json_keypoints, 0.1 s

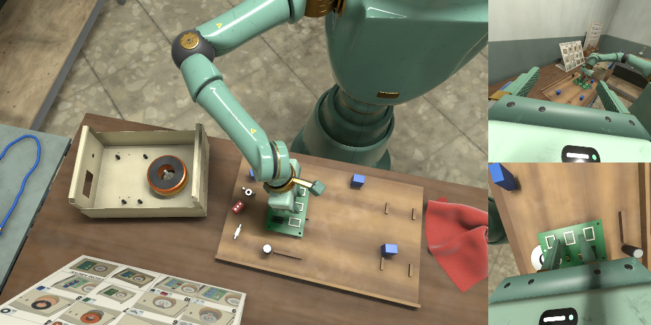R 496 -249 63, 8 34 -94, 99 -13 4, 33. L 404 242 403, 48 -86 -13, -87 -48 -6, 110. Camera 755 -316 892, -39 -8 -92, -9 99 -4
{"right": {"points": [486.3, -288.8, 176.0, 469.9, -245.2, 62.3, 522.3, -251.9, 64.5]}, "left": {"points": [345.4, 345.7, 419.2, 346.7, 210.6, 399.6, 460.4, 273.2, 407.3]}}

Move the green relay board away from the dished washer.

{"right": {"points": [486.5, -289.0, 154.4, 470.3, -245.2, 40.8, 522.7, -251.9, 43.0]}, "left": {"points": [345.2, 345.8, 419.2, 346.6, 210.8, 399.6, 460.3, 273.4, 407.4]}}
